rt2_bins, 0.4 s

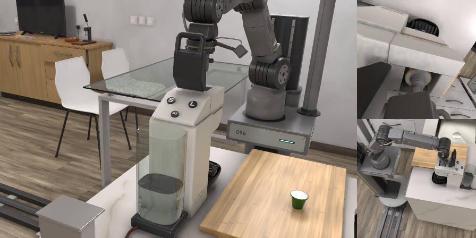R 600 -67 257, 0 0 -100, -88 -48 0, 0. Camera 1377 226 489, -86 -38 -34, -42 91 4

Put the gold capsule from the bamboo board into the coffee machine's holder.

0 128 128 127 128 128 128 0
